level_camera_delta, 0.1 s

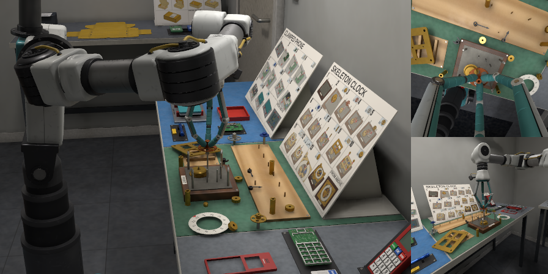R 2 554 1306, -1 100 -1, -9 -1 -100, 7, tips 0 -11 200, 8 5 200, -8 5 200. Camera 683, 0 38 92, 100 1 0

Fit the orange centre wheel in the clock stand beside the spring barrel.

R499503500500500500493t500507498i493495497m507495497
